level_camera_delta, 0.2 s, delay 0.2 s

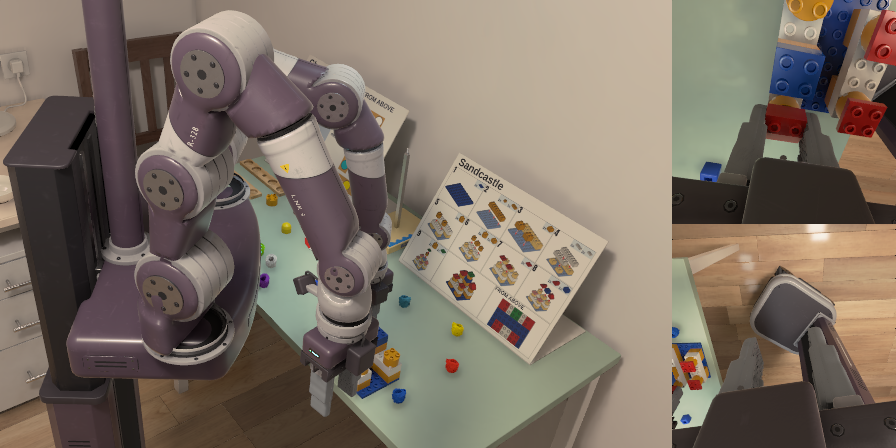R 52 736 676, -1 100 0, -69 -1 -72, 42. L 126 976 1097, 0 100 0, -80 0 -60, 31. Base. Camera 1057, 4 56 83, 100 -7 0

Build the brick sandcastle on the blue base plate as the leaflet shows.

R500500500 L499505500500500500469 B500500500
